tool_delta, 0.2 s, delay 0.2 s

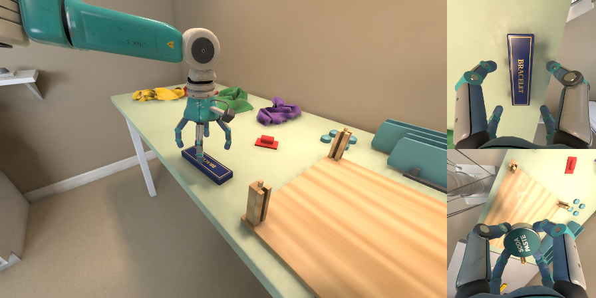R 209 -33 158, 5 99 13, 91 -10 41, 52, tips 0 -32 123, 33 0 123, 0 33 123, -32 0 123. L -50 243 394, -2 100 0, -4 0 -100, 103, tips 0 58 123, 58 0 123, 0 -58 123, -58 0 123. Base. Head 21 33. Camera 1113, 0 55 84, 100 0 0

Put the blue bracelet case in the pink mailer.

R500500500500500500485t500512497i483499494m503483495r516499495 L501499552500500500501t500499500i500500500m500500500r500500500 B500500500
